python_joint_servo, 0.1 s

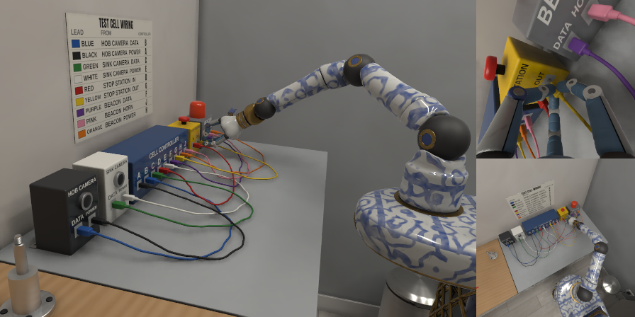R joints 54 64 42 76 14 4 119, 753 -276 52, 82 2 -57, -57 -1 -82, 7, tips 0 -8 142, 12 4 143, -12 4 143. Torso joints 525. Base. Camera 317 974 433, 23 -92 -32, -96 -26 7
arm.servo_j([0.938, 1.112, 0.730, 1.329, 0.236, 0.079, 2.072])
arm.gripper.move(0.007)
arm.move_thumb(0.000, -0.008, 0.142)
arm.move_index(0.012, 0.004, 0.143)
arm.move_middle(-0.012, 0.004, 0.143)
torso.move(0.525)
base.move(0.000, 0.000, 0.000)

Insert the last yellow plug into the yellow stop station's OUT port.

arm.servo_j([0.906, 1.125, 0.708, 1.281, 0.242, 0.097, 2.081])
arm.gripper.move(0.020)
arm.move_thumb(0.000, -0.003, 0.140)
arm.move_index(-0.025, -0.006, 0.112)
arm.move_middle(0.024, -0.006, 0.113)
